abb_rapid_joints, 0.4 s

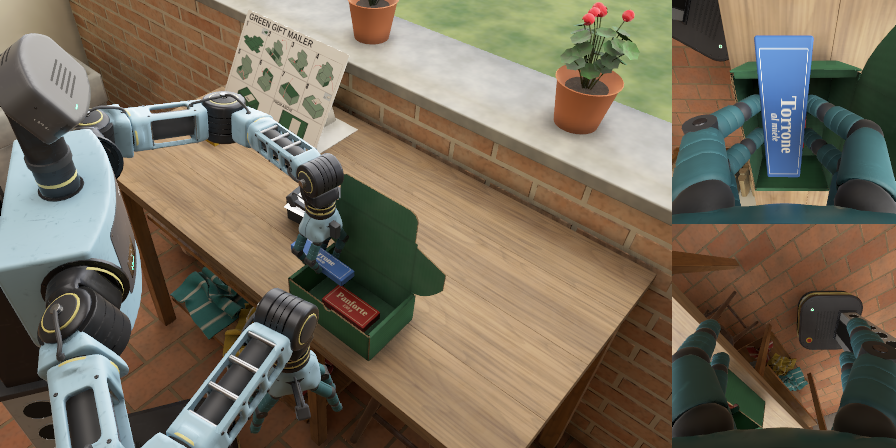R joints 113 90 -106 133 -85 96 44, 339 -324 182, -1 -1 -100, -100 0 1, 112, tips 19 -66 131, 19 66 131, -19 66 131, -19 -66 131. L joints 81 18 -82 87 -98 95 98, 475 24 129, -2 1 -100, 87 50 -1, 33, tips 19 24 130, 19 -25 131, -19 -25 130, -19 25 131. Torso joints 701. Base. Camera 271 -815 1045, 20 70 -69, 96 -28 0
T_ROB_R: MoveAbsJ [113.2,89.6,-106.1,133.2,-85.0,95.8,43.6], vmax, fine, tool0;
T_ROB_R: g_MoveTo 111.7;
T_ROB_R: Set_thumb [18.5,-66.2,130.8];
T_ROB_R: Set_index [18.6,65.8,131.4];
T_ROB_R: Set_middle [-18.6,66.5,131.1];
T_ROB_R: Set_ring [-18.6,-65.9,131.2];
T_ROB_L: MoveAbsJ [81.0,18.1,-82.1,87.0,-98.2,95.1,97.9], vmax, fine, tool0;
T_ROB_L: g_MoveTo 33.4;
T_ROB_L: Set_thumb [18.8,24.5,130.1];
T_ROB_L: Set_index [18.6,-25.2,130.6];
T_ROB_L: Set_middle [-18.6,-24.9,130.4];
T_ROB_L: Set_ring [-18.6,24.8,130.5];
Set_torso [701.0];
Set_base [0.0,0.0,0.0];

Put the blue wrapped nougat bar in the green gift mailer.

T_ROB_R: MoveAbsJ [113.3,89.6,-106.0,133.3,-84.9,95.8,43.8], vmax, fine, tool0;
T_ROB_R: Set_thumb [18.5,-66.4,130.7];
T_ROB_R: Set_index [18.6,65.7,131.4];
T_ROB_R: Set_middle [-18.6,66.3,131.2];
T_ROB_R: Set_ring [-18.6,-65.8,131.3];
T_ROB_L: MoveAbsJ [78.4,1.0,-85.5,59.6,-102.2,87.6,88.3], vmax, fine, tool0;
T_ROB_L: g_MoveTo 18.5;
T_ROB_L: Set_thumb [18.8,2.9,122.4];
T_ROB_L: Set_index [18.6,8.5,115.6];
T_ROB_L: Set_middle [-18.6,7.9,115.7];
T_ROB_L: Set_ring [-18.6,-8.0,115.9];
Set_base [0.0,-0.1,0.0];
